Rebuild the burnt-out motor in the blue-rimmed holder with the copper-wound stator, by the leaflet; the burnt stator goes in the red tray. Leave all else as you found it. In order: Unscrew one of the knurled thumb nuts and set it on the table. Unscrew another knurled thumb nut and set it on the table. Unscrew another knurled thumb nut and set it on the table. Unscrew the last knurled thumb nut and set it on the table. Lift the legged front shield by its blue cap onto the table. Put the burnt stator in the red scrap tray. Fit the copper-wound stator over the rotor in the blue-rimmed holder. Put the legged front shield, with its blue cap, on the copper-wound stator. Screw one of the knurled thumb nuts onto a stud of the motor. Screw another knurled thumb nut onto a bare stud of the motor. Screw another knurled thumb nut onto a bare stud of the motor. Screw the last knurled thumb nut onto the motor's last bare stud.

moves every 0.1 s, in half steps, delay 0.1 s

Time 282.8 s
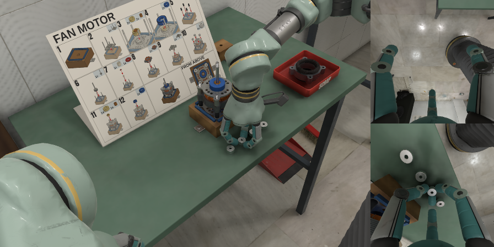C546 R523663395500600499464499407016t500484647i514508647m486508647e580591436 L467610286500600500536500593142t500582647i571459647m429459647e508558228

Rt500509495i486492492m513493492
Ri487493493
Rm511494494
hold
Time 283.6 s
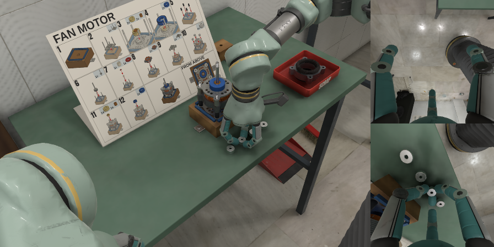C546 R523664395500600499464499407014t500484646i512507646m487507646e580591436 L467610286500600500536500593142t500582647i571459647m429459647e508558228

R503476499
R501452498
R499418502502494501500
R497394505500484500500
R488380511500462500500
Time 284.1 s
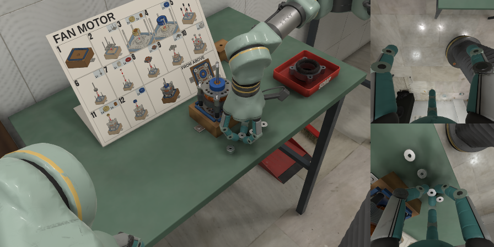C546 R523656396499600500465500406014t500484646i512507646m487507646e580585436 L467610286500600500536500593142t500582647i571459647m429459647e508558228

R480378520500438500500
R471390527501420498500m510493495
R468406532503410499500
R467422534503406499500
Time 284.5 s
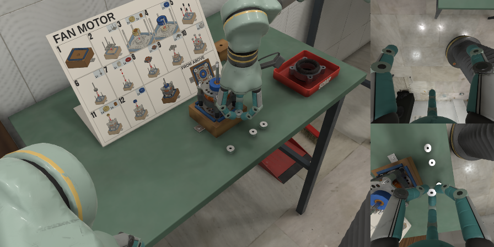C546 R520640398499600500491500400014t500484646i512507646m487507646e580575436 L467610286500600500536500593142t500582647i571459647m429459647e508558228

R467432534500404500500
R467442534500402500500
R467452534500404500500
R468464532502410501500
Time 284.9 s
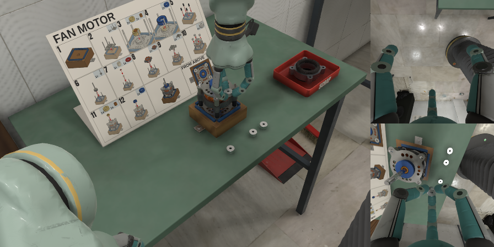C546 R514628404500600500541500409014t500484646i512507646m487507646e579566433 L467610286500600500536500593142t500582647i571459647m429459647e508558228

R470478529502418501500
R480508520502442501500i490492494
R490534512502464501500
R498548506
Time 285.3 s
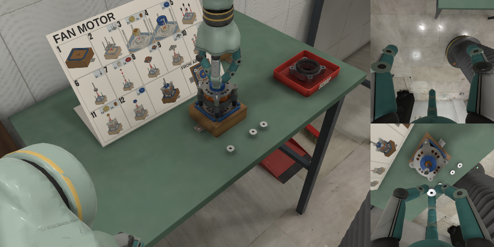C546 R509625409500600500579500438014t500484646i512507646m487507646e576564430 L467610286500600500536500593142t500582647i571459647m429459647e508558228

R502548501500494500500
R503532499
hold
hold
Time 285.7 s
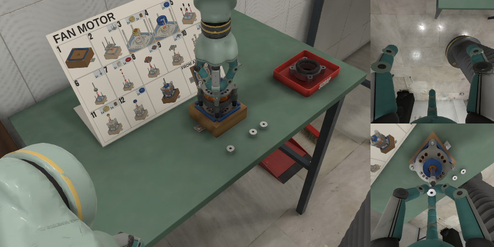C546 R508632409500600500581500442014t500484646i512506646m487507646e576567431 L467610286500600500536500593142t500582647i571459647m429459647e508558228

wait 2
R504498500
R504500500
R506502502
R506502499497500501500
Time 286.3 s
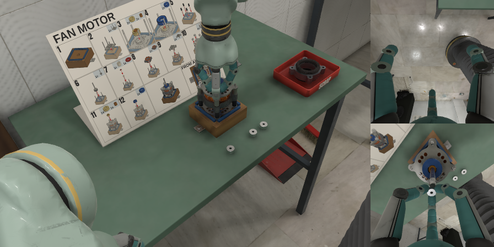C546 R508633409500600500581500442014t500484646i512506646m487507646e576567431 L467610286500600500536500593142t500582647i571459647m429459647e508558228

R504504500
R503504499
R503506499500500500500
R503508499
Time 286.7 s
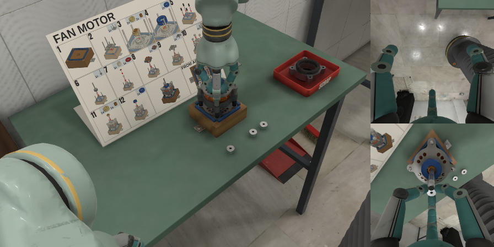C546 R509634409500600499581500442014t500484646i512506646m487507646e576568432 L467610286500600500536500593142t500582647i571459647m429459647e508558228

R503508499
R503508499
R503508499
R503506499
